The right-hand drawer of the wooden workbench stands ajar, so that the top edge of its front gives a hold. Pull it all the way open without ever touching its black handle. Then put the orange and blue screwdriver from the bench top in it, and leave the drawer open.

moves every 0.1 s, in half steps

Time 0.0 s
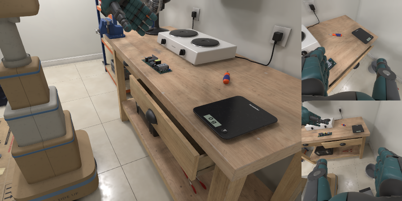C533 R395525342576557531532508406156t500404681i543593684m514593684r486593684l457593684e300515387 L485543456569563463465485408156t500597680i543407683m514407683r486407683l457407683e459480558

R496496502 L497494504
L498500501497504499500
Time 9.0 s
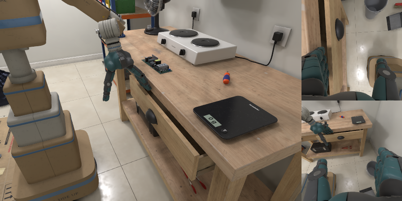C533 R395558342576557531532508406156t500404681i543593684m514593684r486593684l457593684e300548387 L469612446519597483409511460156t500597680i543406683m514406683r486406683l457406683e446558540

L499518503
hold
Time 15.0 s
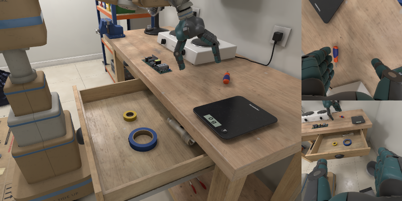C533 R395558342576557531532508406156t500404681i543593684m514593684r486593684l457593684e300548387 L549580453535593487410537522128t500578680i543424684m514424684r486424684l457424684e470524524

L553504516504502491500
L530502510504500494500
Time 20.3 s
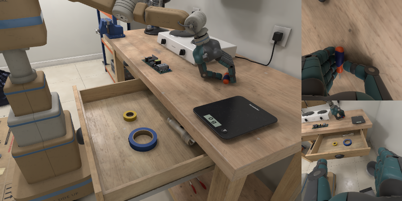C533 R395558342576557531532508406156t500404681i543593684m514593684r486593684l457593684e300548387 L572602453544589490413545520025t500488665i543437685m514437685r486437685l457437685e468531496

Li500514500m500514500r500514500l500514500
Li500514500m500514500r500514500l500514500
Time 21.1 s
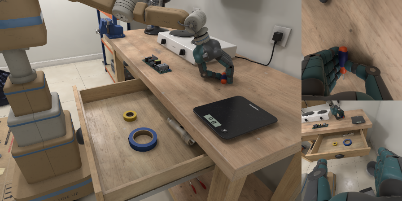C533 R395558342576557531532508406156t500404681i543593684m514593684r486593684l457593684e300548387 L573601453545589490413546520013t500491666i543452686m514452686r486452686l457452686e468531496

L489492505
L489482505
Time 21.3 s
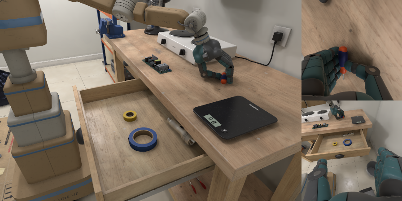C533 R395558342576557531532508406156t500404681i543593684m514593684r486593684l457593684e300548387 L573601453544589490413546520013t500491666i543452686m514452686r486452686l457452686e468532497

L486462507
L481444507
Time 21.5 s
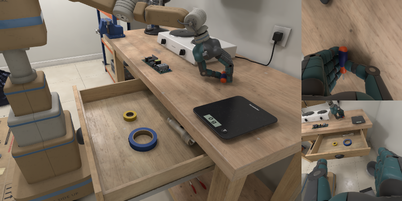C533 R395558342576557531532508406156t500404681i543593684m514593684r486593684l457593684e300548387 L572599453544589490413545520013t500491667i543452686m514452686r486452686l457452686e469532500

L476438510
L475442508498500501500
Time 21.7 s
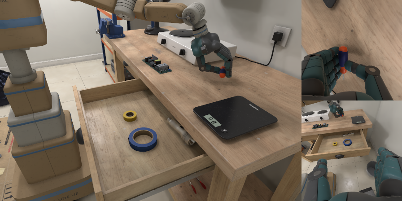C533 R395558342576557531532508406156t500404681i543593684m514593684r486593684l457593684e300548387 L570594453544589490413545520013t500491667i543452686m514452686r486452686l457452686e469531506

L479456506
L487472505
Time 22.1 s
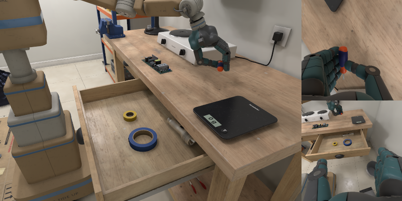C533 R395558342576557531532508406156t500404681i543593684m514593684r486593684l457593684e300548387 L567587454544589490413545520013t500491667i543452686m514452686r486452686l457452686e470529510

hold
hold
hold
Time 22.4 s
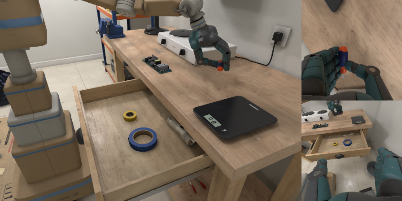C533 R395558342576557531532508406156t500404681i543593684m514593684r486593684l457593684e300548387 L567587454544589490413545520013t500491667i543452686m514452686r486452686l457452686e470529510

hold
L498494501
hold
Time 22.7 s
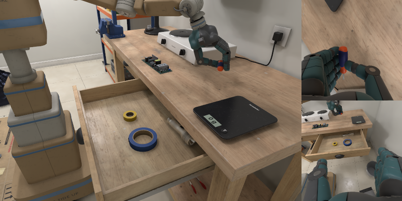C533 R395558342576557531532508406156t500404681i543593684m514593684r486593684l457593684e300548387 L567587454544589490413545520013t500491667i543452686m514452686r486452686l457452686e470529510

hold
hold
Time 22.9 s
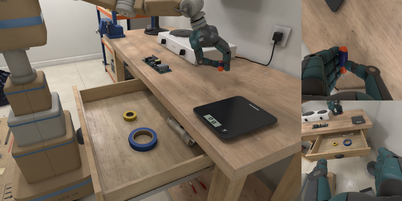C533 R395558342576557531532508406156t500404681i543593684m514593684r486593684l457593684e300548387 L567587454544589490413545520013t500491667i543452686m514452686r486452686l457452686e470529510

L488494495
L478494484500502500500
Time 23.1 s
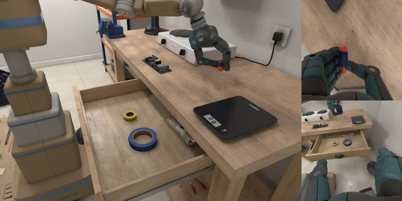C533 R395558342576557531532508406156t500404681i543593684m514593684r486593684l457593684e300548387 L567587454544589490413545520013t500491667i543452686m514452686r486452686l457452686e470529510

L458494466501506502500
L440494450501508502500
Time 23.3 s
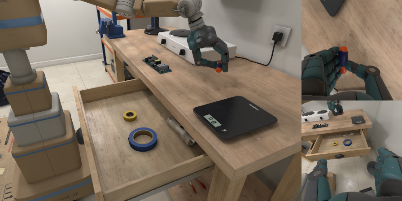C533 R395558342576557531532508406156t500404681i543593684m514593684r486593684l457593684e300548387 L563587450543590489413544522013t500491667i543452686m514452686r486452686l457452686e469530510

L428494434500510504500
L422496428500512504500
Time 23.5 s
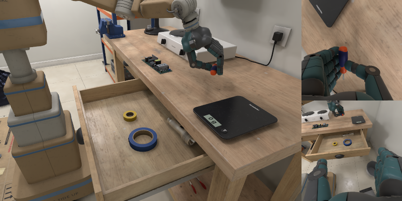C533 R395558342576557531532508406156t500404681i543593684m514593684r486593684l457593684e300548387 L555587443541590488413543525013t500491667i543452686m514452686r486452686l457452686e468533510

L420494424500514504500
L418496423499514507500
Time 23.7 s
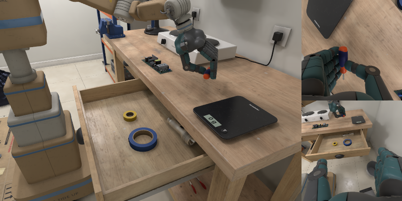C533 R395558342576557531532508406156t500404681i543593684m514593684r486593684l457593684e300548387 L549587437540590486414543528013t500491667i543452686m514452686r486452686l457452686e467536508

L420496422498516505500
L418496423498518505500
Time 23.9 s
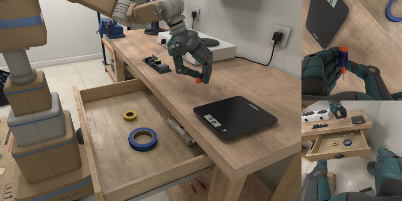C533 R395558342576557531532508406156t500404681i543593684m514593684r486593684l457593684e300548387 L541587428538591484415541533013t500491667i543452686m514452686r486452686l457452686e466539504

L419496425498518505500
L420496427500518504500
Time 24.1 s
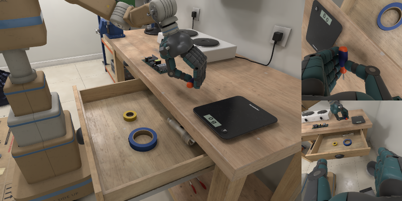C533 R395558342576557531532508406156t500404681i543593684m514593684r486593684l457593684e300548387 L530587417534592481417539540013t500491667i543452686m514452686r486452686l457452686e464542500

L420496424499518503500
L420496424499518503500
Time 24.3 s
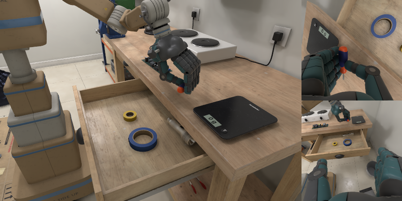C533 R395558342576557531532508406156t500404681i543593684m514593684r486593684l457593684e300548387 L521587409532592478420539545013t500491667i543452686m514452686r486452686l457452686e461545495

L419496425499518503500
L420498427499516503500
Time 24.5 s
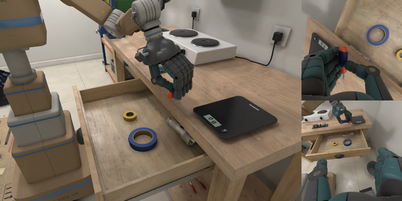C533 R395558342576557531532508406156t500404681i543593684m514593684r486593684l457593684e300548387 L513587401530592476422538550013t500491667i543452686m514452686r486452686l457452686e458549489

L421502426499516503500
L422510427501518502500
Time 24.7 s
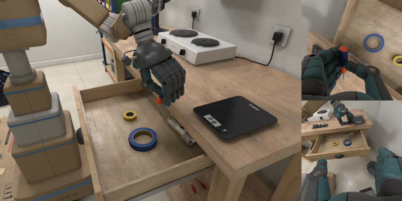C533 R395558342576557531532508406156t500404681i543593684m514593684r486593684l457593684e300548387 L505588392528593474425538555013t500491667i543452686m514452686r486452686l457452686e454551482

L423522429501518502500
L427532432499516503500
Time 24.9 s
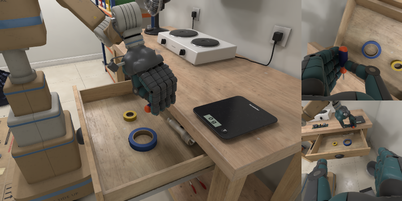C533 R395558342576557531532508406156t500404681i543593684m514593684r486593684l457593684e300548387 L496590384525593473429537560013t500491667i543452686m514452686r486452686l457452686e449554475

L435546439500516504500
L443558446500516504500
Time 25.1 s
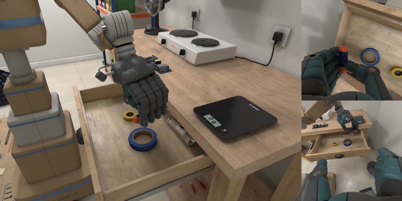C533 R395558342576557531532508406156t500404681i543593684m514593684r486593684l457593684e300548387 L491594379523593472431536563013t500491667i543452686m514452686r486452686l457452686e444556470

L450570456500514504500
L459578465498514505500
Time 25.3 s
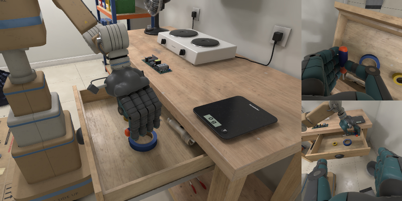C533 R395558342576557531532508406156t500404681i543593684m514593684r486593684l457593684e300548387 L485601373519594472435534568013t500491667i543452686m514452686r486452686l457452686e440558466

L468584474498514505500
L477590481497512504500
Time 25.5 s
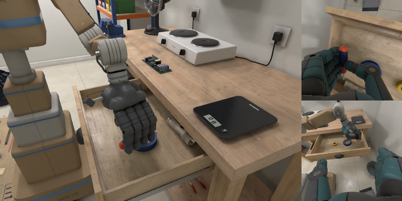C533 R395558342576557531532508406156t500404681i543593684m514593684r486593684l457593684e300549387 L480613368515595471438532572013t500491667i543452686m514452686r486452686l457452686e436559463

L482590487497510499500
L485588492498508496500
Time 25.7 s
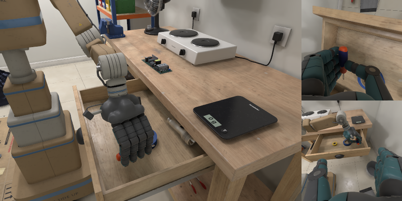C533 R395558342576557531532508406156t500404681i543593684m514593684r486593684l457593684e300549387 L478623366513595470441532574013t500491667i543452686m514452686r486453686l457453686e434560461

L492572497
L496556502499500498500
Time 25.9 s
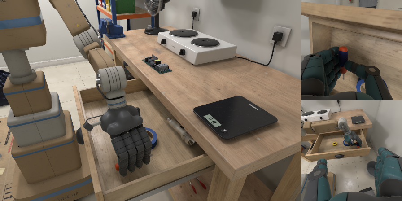C533 R395558342576557531532508406156t500404681i543593684m514593684r486593684l457593684e300549387 L477632365513594470443532576013t500491667i543452686m514452686r486453686l457453686e431561460

L500534504
L499518507
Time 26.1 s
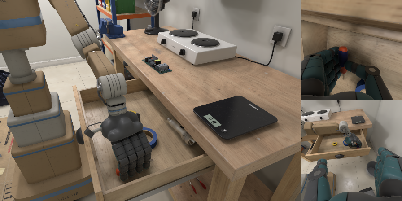C533 R395558342576557531532508406156t500404681i543593684m514593684r486593684l457593684e300549387 L477637365513595470443532576013t500491667i543452686m514452686r486453686l457453686e431560458

L501504506
L498498505
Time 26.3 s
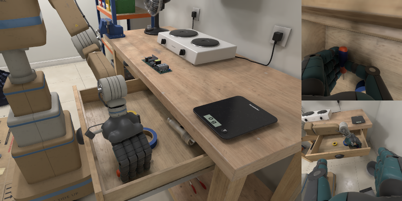C533 R395558342576557531532508406156t500404681i543593684m514593684r486593684l457593684e300549387 L477639365514594470443532575013t500491667i543452686m514452686r486453686l457453686e430561459

hold
hold
Lt500494496i500487500m500487500r500487500l500487500
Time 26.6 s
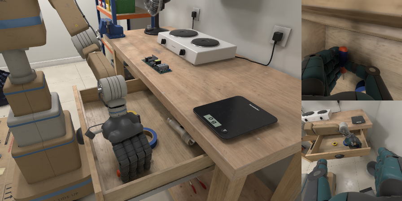C533 R395558342576557531532508406156t500404681i543593684m514593684r486593684l457593684e300548387 L477639365514594470443533575013t500491667i543452686m514452686r486453686l457453686e430561459

Lt500491493i500486500m500486500r500486500l500486500
Lt500488491i500486500m500486500r500486500l500486500
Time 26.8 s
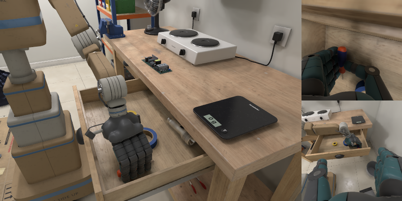C533 R395558342576557531532508406156t500404681i543593684m514593684r486593684l457593684e300548387 L477639365514594470443533575017t500490666i543447686m514447686r486447686l457447686e430561459

Lt500489491i500486499m500486499r500486499l500486499
L497496504501500497500t500499498i500489498m500489498r500489498l500489498
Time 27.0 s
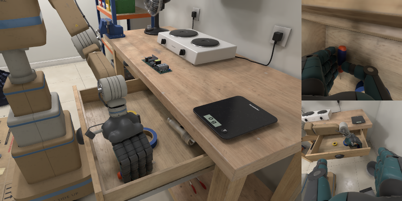C533 R395558342576557531532508406156t500404681i543593684m514593684r486593684l457593684e300548387 L477638365514594470443533575019t500482660i543437686m514437686r486437686l457437686e430561459

Lt500504503i500495498m500495498r500495498l500495498
L495494503500500500500t500506505i500500498m500500498r500500498l500500498
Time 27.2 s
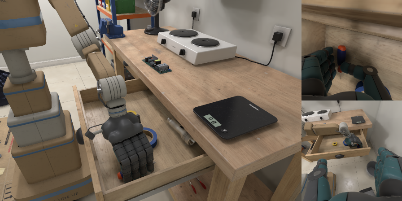C533 R395558342576557531532508406156t500404681i543593684m514593684r486593684l457593684e300548387 L478639365515594470443533575025t500482660i543431685m514431685r486431685l457431685e430561459

L496494502t500505504
hold
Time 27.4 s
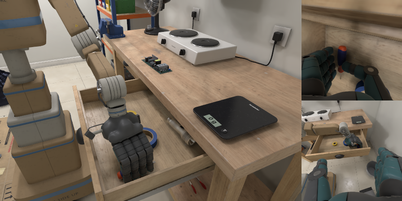C533 R395558342576557531532508406156t500404681i543593684m514593684r486593684l457593684e300548387 L478639365514594470443533575026t500485662i543433684m514433684r486433684l457433684e430561459

Lt500503502
hold
